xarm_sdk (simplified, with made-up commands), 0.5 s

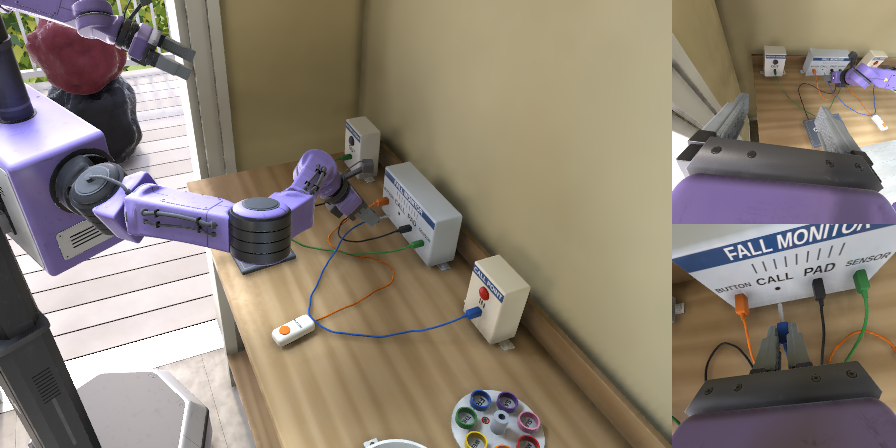R 579 -428 62, 60 -29 -75, -44 -90 0, 15. L 447 30 341, 64 -58 -50, -67 -74 0, 94. Camera -265 -1040 852, 60 51 -62, 66 -75 2
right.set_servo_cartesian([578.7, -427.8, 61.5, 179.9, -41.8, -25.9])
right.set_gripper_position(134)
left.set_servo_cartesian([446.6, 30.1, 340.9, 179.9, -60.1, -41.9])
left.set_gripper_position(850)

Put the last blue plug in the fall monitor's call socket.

right.set_servo_cartesian([605.9, -440.9, 61.7, 180.0, -41.8, -25.9])
right.set_gripper_position(0)
left.set_servo_cartesian([446.9, 29.9, 340.8, 179.9, -60.1, -41.9])
